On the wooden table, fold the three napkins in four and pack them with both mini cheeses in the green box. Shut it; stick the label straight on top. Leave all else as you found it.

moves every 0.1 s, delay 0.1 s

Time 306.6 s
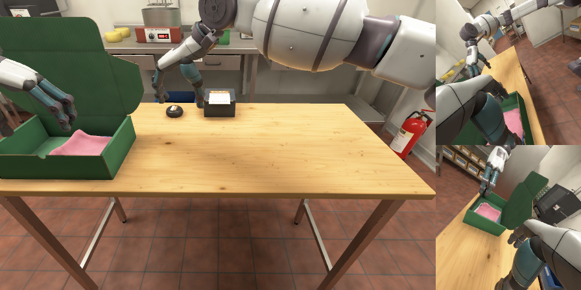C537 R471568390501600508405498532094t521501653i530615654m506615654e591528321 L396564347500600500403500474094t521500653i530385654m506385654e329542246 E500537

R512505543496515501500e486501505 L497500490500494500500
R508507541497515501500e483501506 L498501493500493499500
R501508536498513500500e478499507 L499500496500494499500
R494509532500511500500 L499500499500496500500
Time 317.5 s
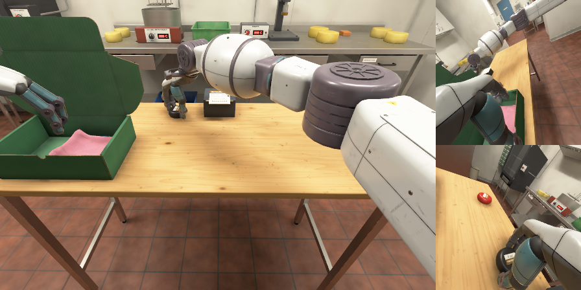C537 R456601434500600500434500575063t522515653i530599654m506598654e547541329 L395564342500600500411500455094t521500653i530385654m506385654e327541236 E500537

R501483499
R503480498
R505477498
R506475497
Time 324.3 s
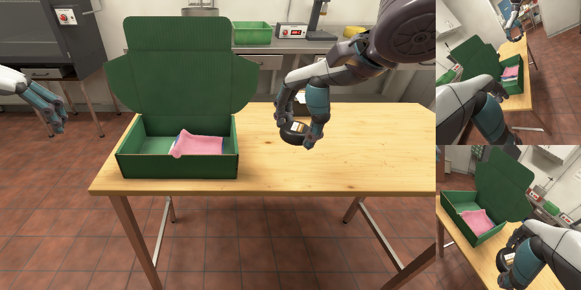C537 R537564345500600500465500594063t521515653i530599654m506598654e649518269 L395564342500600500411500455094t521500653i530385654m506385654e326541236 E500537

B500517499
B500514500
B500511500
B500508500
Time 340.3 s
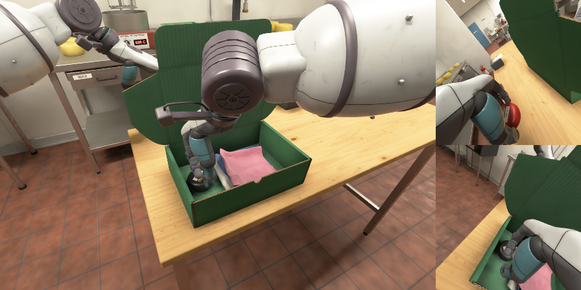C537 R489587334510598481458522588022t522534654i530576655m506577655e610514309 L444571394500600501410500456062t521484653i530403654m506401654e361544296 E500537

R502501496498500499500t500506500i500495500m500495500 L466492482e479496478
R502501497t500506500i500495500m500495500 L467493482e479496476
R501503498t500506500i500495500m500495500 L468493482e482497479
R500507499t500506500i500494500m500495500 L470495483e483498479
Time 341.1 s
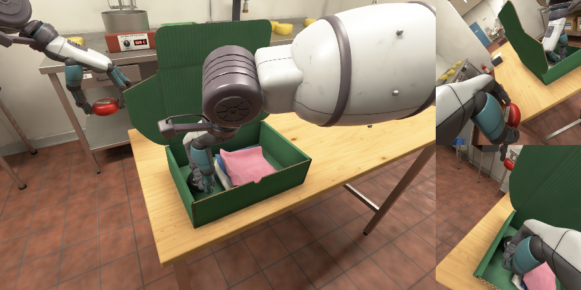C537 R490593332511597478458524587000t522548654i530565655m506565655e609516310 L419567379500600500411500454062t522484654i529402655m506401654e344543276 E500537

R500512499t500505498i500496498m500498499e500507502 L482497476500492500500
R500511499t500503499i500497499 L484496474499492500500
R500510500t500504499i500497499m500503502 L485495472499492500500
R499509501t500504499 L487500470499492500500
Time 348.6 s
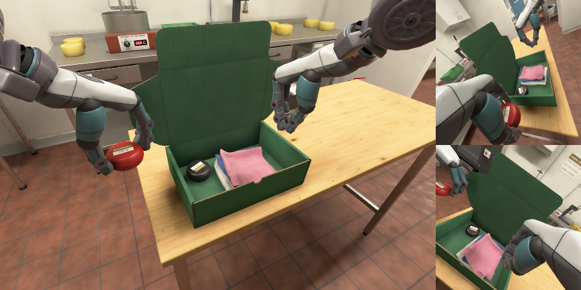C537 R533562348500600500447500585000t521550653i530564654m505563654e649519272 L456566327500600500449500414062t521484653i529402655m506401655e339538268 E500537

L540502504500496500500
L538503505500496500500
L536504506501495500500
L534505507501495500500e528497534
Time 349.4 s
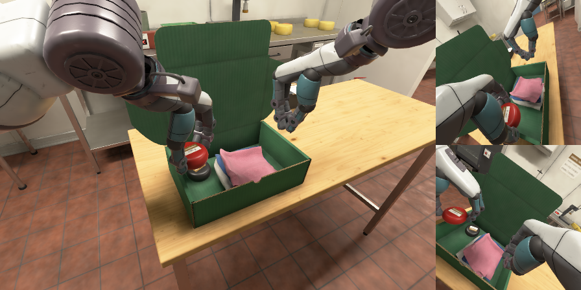C537 R533562347500600500447500585000t521550653i530564654m505563654e649518272 L484569332500600500459499409062t521484653i529402655m506401655e360536295 E500537

L514522505
L511522504
L509518503
L506515502
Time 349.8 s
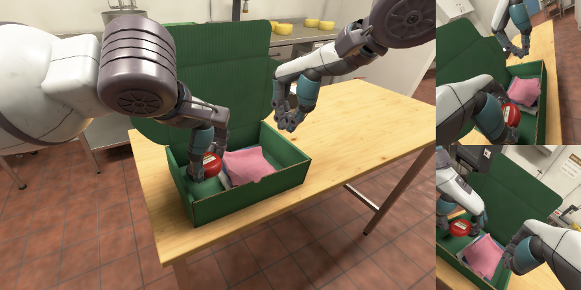C537 R533562347500600500447500585000t521550653i530564654m505563654e649518272 L491578334500600500459499409062t521484653i529402655m506401655e366542300 E500537

L504511502e503502502
L502506501e502500501
hold
hold
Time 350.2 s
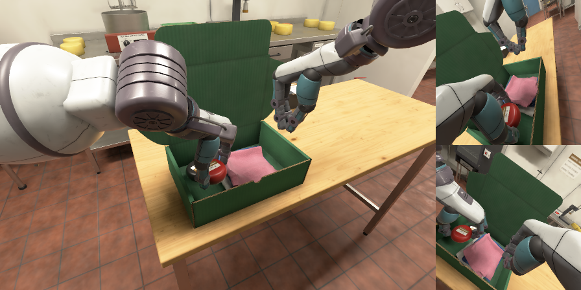C537 R533562347500600500447500585000t521550653i530564654m505563654e649518272 L493583335500600500459500409062t521484653i529402655m506401655e367544301 E500537

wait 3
L500499499
Rt500502499
L500499499
hold
hold
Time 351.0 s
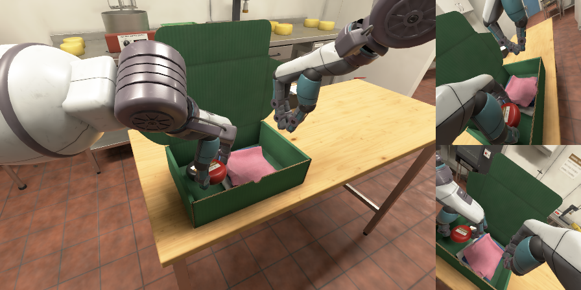C537 R533562347500600500447500585000t521549653i530564654m505563654e649518272 L493583335500600500459500409062t521484653i529402655m506401655e367544301 E500537

Rt501503499 L500503500
L500508500
L499513500
L499516500
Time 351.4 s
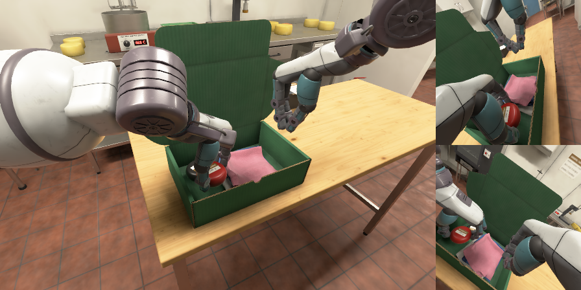C537 R533562347500600500447500585000t521549653i530564654m505563654e649518272 L493585335500600500459500409062t521484653i529402655m506401655e367545301 E500537

L499517499
L499518499
L499518499e497508497
L499517500e499506498
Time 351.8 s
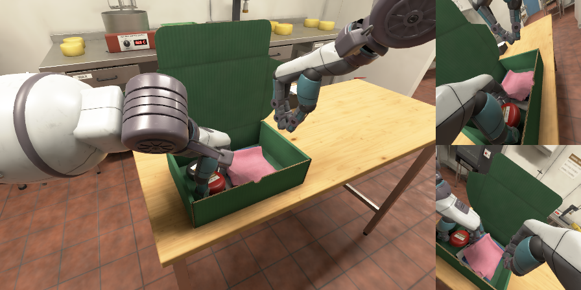C537 R533562347500600500447500585000t521549653i530564654m505563654e649518272 L492593334500600500459500409062t521484653i529402655m506401655e366549300 E500537

L499514500
L500510500t500489499i500508499m500504499
hold
L500501500
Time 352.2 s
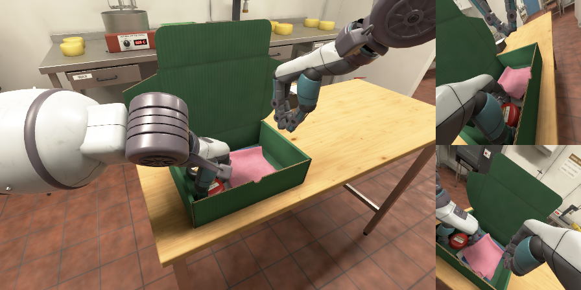C537 R533562347500600500447500585000t521549653i530564654m505563654e649518272 L492598334500600500459500409062t521484653i530403655m506401655e366552299 E500537

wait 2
L500500500t501490499i500506499
Lt500496500i500501500m500500499
Lt500502500i500495500m500496500
Lt500504500i500493500m500495500
Li500494500m500496501
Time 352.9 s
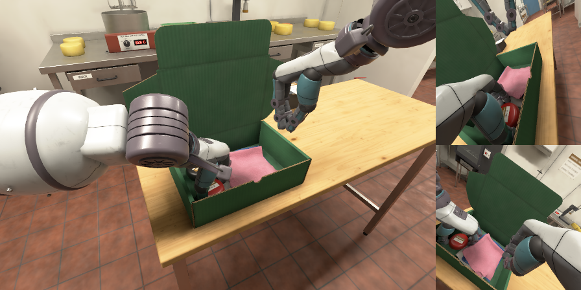C537 R533562347500600500447500585000t521549653i530564654m505563654e649518272 L492599334500600500459500409064t521485653i530401655m506399654e366552299 E500537

Li500495500m500498500
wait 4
Li500500499
hold
L500498500i500501500
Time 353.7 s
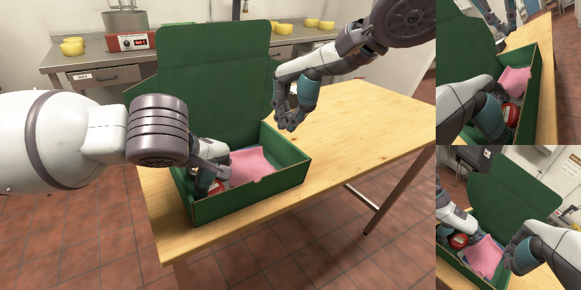C537 R533562347500600500447500585000t521549653i530564654m505563654e649518272 L492598334500600500459500409072t521488653i530395654m506396654e366552300 E500537

L500494500
L500488500
L500483500
L500478500
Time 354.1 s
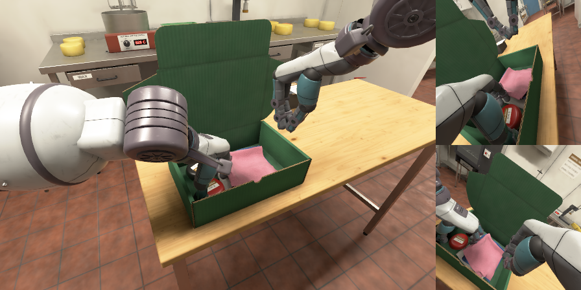C537 R533562347500600500447500585000t521549653i530564654m505563654e649518272 L492594334500600500459500409072t521488653i530395654m506396654e366550300 E500537

L500476499e501484502
L500475500
L500475500
L500476499
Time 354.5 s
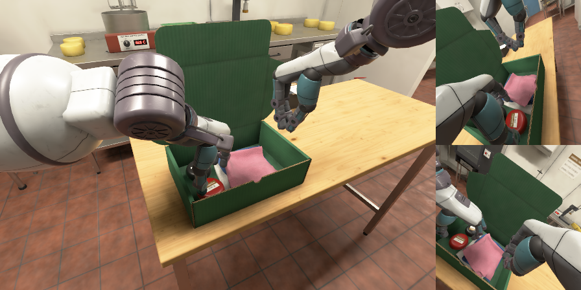C537 R533562347500600500447500585000t521549653i530564654m505563654e649518272 L492583334500600500459500409072t521488653i530395654m506396654e366544301 E500537

L500476497
L501476496
L501478495e501484501
L500481496
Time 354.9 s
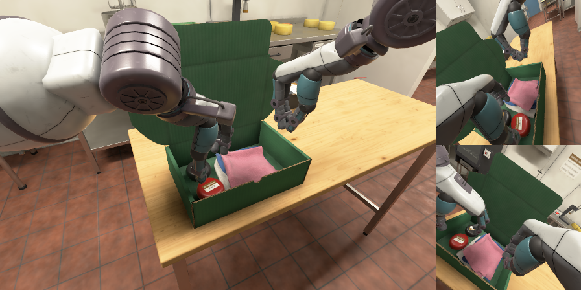C537 R533562347500600500447500585000t521549653i530564654m505563654e649518272 L492574333500600500459500409072t521488653i530395654m506396654e367540301 E500537

L500486497
L500492498
hold
hold
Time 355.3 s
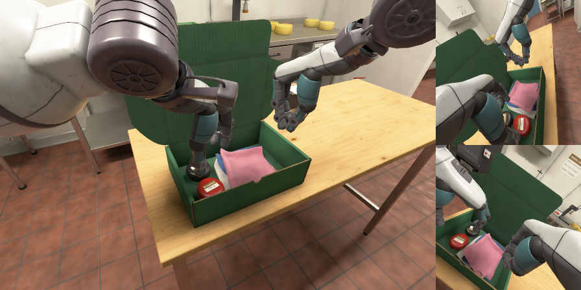C537 R533562347500600500447500585000t521549653i530564654m505563654e649518272 L492569332500600500459500409072t521488653i530395654m506396654e367536301 E500537

hold
B500499501
B499497502
B497493504
B496489507
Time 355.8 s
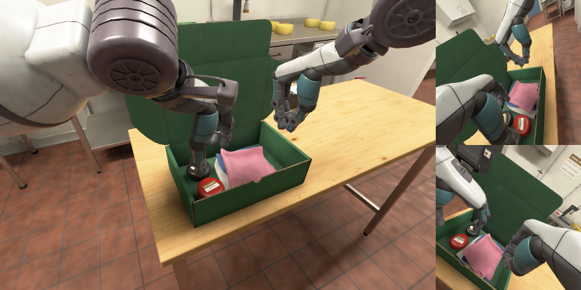C537 R533562347500600500447500585000t521549653i530564654m505563654e649518272 L492569332500600500459500409072t521488653i530395654m506396654e367536301 E500537

B495486510
B493483512
B492479515
B491476517
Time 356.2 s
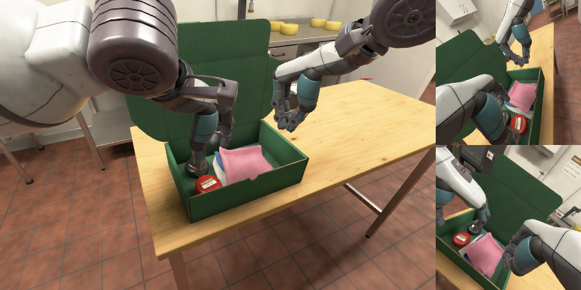C537 R533562347500600500447500585000t521549653i530564654m505563654e649518272 L492569332500600500459500409072t521488653i530395654m506396654e368536301 E500537

B490473519
B490471520
B489469522
B488467523
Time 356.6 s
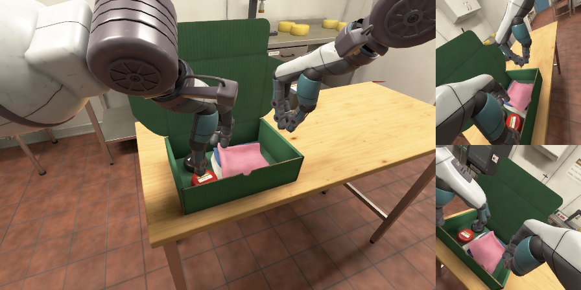C537 R533562347500600500447500585000t521549653i530564654m505563654e648518271 L492569332500600500459500409072t521488653i530395654m506396654e367536303 E500537

B487464525
B487463526
B486462526
B486461527
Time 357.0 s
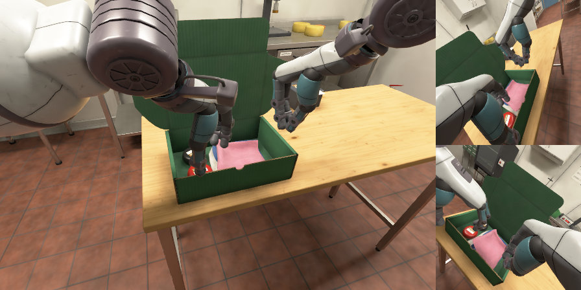C537 R533562347500600500447500585000t521549653i530564654m505563654e649518272 L492569332500600500459500409072t521488653i530395654m506396654e367536301 E500537

B486460528
B486460528
B486460527
Ri500497499 B486461527
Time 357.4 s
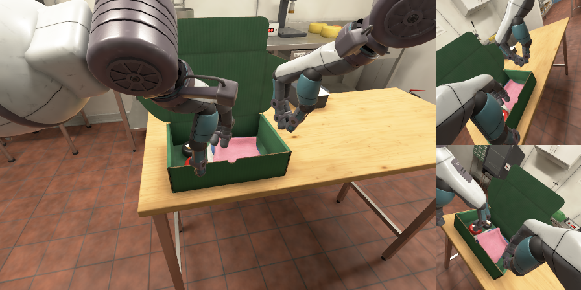C537 R533562347500600500447500585000t521549653i530564654m505563654e648518271 L492569332500600500459500409072t521488653i530395654m506396654e366536303 E500537

B486462527
L500500500 B487463526
B487464525
B488466523
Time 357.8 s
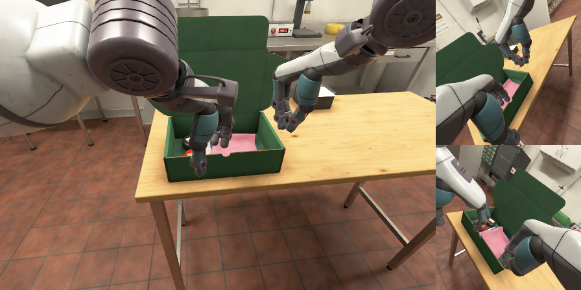C537 R533562347500600500447500585000t521549653i530564654m505563654e648518271 L492569332500600500459500409072t521488653i530395654m506396654e367536303 E500537

B488469522
B489471520
B490473519
B492476517
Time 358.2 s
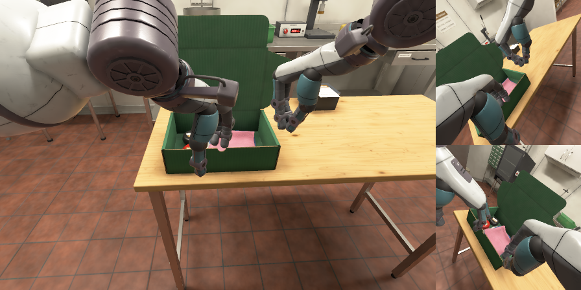C537 R533562347500600500447500585000t521549653i530564654m505563654e648518272 L492569332500600500459500409072t521488653i530395654m506396654e367536303 E500537

B493479515
B493482512
B494486510
B496489508
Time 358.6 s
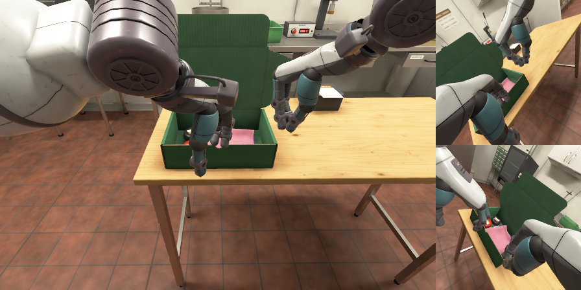C537 R533562347500600500447500585000t521549653i530564654m505563654e648518272 L492569332500600500459500409072t521488653i530395654m506396654e367536302 E500537

B497493505
B499496502
hold
hold
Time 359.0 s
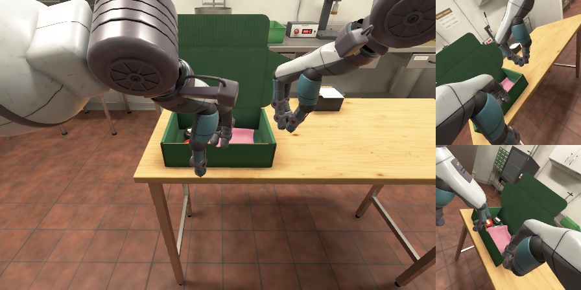C537 R533562347500600500447500585000t521549653i530564654m505563654e649518272 L492569332500600500459500409072t521488653i530395654m506396654e367536301 E500537

hold
hold
hold
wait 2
Ri500498499 Li500501500
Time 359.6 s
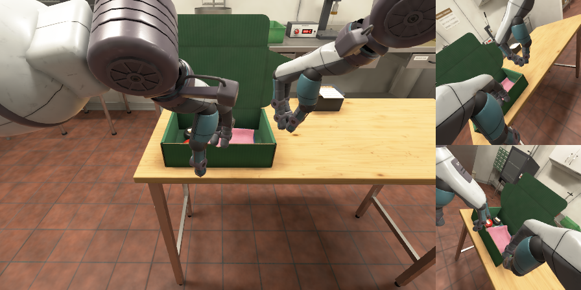C537 R533562347500600500447500585000t521549653i530564654m505563654e649518272 L492569332500600500459500409072t521488653i530395654m506396654e367536301 E500537

R500500500500501501500t501500500i500502500m500503501 L497499502500499499500t500497500i500504500m500504500
R501499501500501502500t500489501i500513502m500514502 L494498503500499498500t500493500i500508500m500507500
R501499501500502504500t500477501i500519501m500520501 L491497505500498496500t500490500i500510500m500510500
R501499502500502505500t500476500i499521500m500524500 L489497506501498495500t500499500i500501500m500501500
R502499502500503505500i500517499m501515499 L486497507501498495500t500496500i500502500m500501500
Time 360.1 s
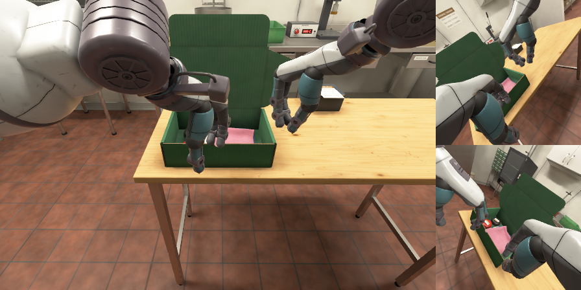C537 R533561348497600500449498586015t521540654i530575656m505575655e650519271 L490569333503600500461501408059t521483653i530403655m506402654e365537299 E500537

R503499503500504506500t500493499m500509499 L485496508501497494500t500501500i500501500m500501500
R503499503500504507500t500498500i500505500m500503500 L483495510501496493500t500496500i500505500m500505500
R503499504501504508500 L481495511501496492500t500496500i500504500m500505500
R504499504501505509500 L479495512500496491500t500499500i501500500m499500500
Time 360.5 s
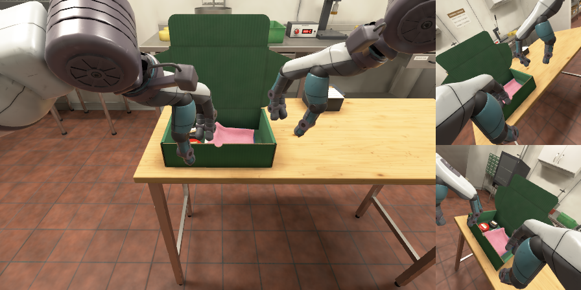C537 R534561349488599500454494589047t521524653i530591655m506591654e652522268 L484567337512599502465506406055t521481653i530405655m506405654e357540292 E500537

R505499505500505510500 L477494513501495490500t500496500i500502500m500501500e477506472
R506498506500506511500 L476494514501494489500t500499500i500501500m500501500e475506469
R506498507501507512500 L475494515501494488500i500501500m500501500e475507467
R506499508501507513500 L474494517501494488500t500495499i500503500m500502500
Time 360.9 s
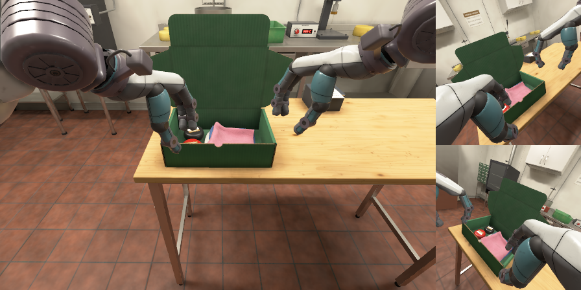C537 R536560352472596503464486592048t521524653i530592655m506592655e656527261 L474564343528596504474512404049t522477654i530408655m506407654e344544277 E500537

R507500508500506513500 L474494517501494487500t500499500i500501500m500501500
R508499509500507513500 L475495517502494487500
R508499510501507513500 L475495517502493487500i500499500
R508499510501507513500 L476496517501493487500i500499500
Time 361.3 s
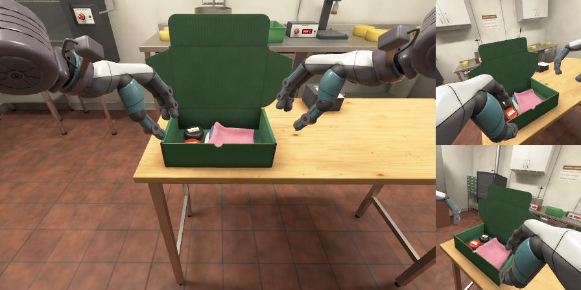C537 R538559355457590507475481595048t521524653i530592655m506592655e659530257 L465561349543590509484517403046t521475653i530409655m506408654e338546266 E500537

R509500510500507513500e506506487 L477496517501494487500
R508500510500507513500e504505488 L479498516501494488500
R508500511501507513500 L479499516502494488500
R508502511501507513500 L481499516502493487500
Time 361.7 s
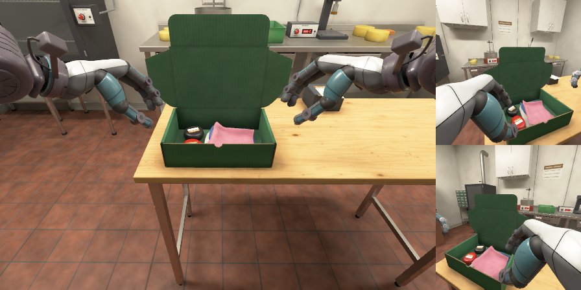C537 R541558360440579513491477597048t521524653i530592655m506592655e662534251 L455559358559579516499520402047t521476653i530408655m506408654e333549254 E500537

R509501511500507513500 L482499517501493487500
R510501510500507513500 L483500517501494487500
R510501511501507513500 L483501516502494487500
R511501512501507513500 L483501515502493487500
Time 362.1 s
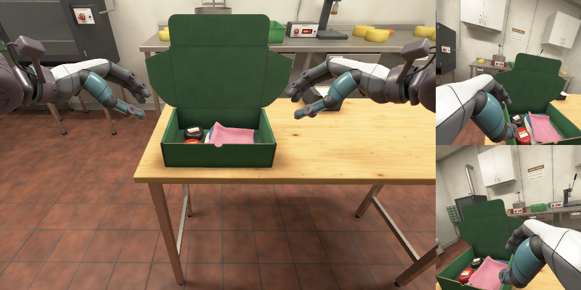C537 R544558365429567519504476597048t521524653i530592655m506592655e663537248 L449558364570568522510521403047t521476653i530408655m506408654e331551249 E500537

R513500513500507513500 L483501514501493487500
R515501513500508513500 L484501514501494487500e498502492
R516501514501508513500 L484502514501494487500
R516501515501507513500 L485501514501494488500
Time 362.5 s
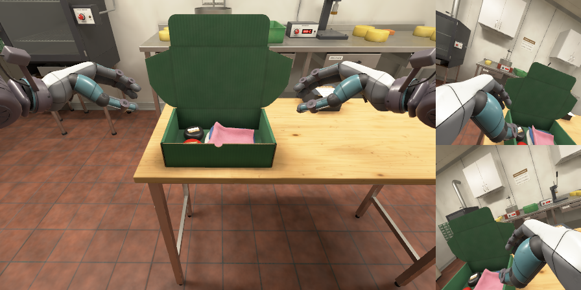C537 R549558370420553528519478596048t521524653i530592655m506592655e664541245 L442558371579553531523520405047t521476653i530408655m506408654e329552245 E500537

R515501515501507513500 L486501514501493488500
R515502516500507513500 L487502515502493487500
R515502517500507513500 L489502516502493487500
R513502519501507513500e498517504 L491502517501494487500
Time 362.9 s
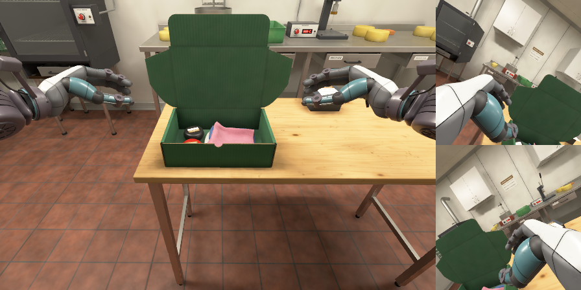C537 R556558378414535538534483592048t521524653i530592655m506592655e664548244 L435557379585535540537516408047t521476653i530408655m506408654e330559243 E500537

R511502520501507513500 L492502519501494487500
R507501521500507513500 L494503520501493487500
R506502523500508513500 L495503522501493487500e512534512
R502502527501508513500e487541518 L499502526501494488500e516536517
